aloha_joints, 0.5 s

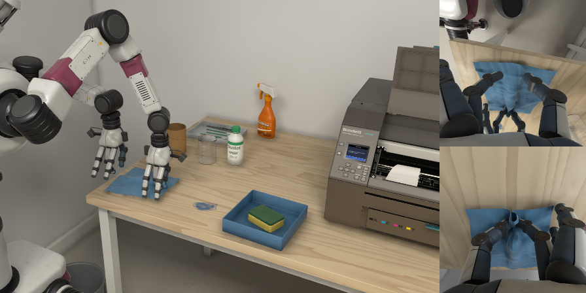R joints 138 -1 -20 113 -129 22 -66, 494 -350 23, 0 0 -100, -99 -10 0, 0, tips 0 -9 146, 23 78 145, 0 7 148, -23 77 145. L joints 101 -12 78 77 91 76 94, 476 -179 55, 0 -5 -100, 99 10 -1, 34, tips 0 27 145, 23 -102 129, 0 -25 147, -23 -101 131. Torso joints 147. Camera -677 -1152 807, 81 41 -42, 45 -89 2
[1.768, -0.203, 1.366, 1.341, 1.591, 1.318, 1.648, 0.27, 0.000, 0.027, 0.145, 0.023, -0.102, 0.129, 0.000, -0.025, 0.147, -0.023, -0.101, 0.131, 2.417, -0.023, -0.350, 1.974, -2.244, 0.381, -1.154, 0.00, 0.000, -0.009, 0.146, 0.023, 0.078, 0.145, 0.000, 0.007, 0.148, -0.023, 0.077, 0.145, 0.147]

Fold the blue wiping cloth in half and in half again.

[1.787, -0.231, 1.371, 1.302, 1.626, 1.380, 1.632, 0.27, 0.000, 0.027, 0.145, 0.023, -0.102, 0.129, 0.000, -0.025, 0.147, -0.023, -0.103, 0.129, 2.422, -0.052, -0.321, 1.995, -2.223, 0.366, -1.140, 0.00, 0.000, 0.006, 0.139, 0.023, 0.078, 0.145, 0.000, -0.015, 0.136, -0.023, 0.078, 0.145, 0.147]
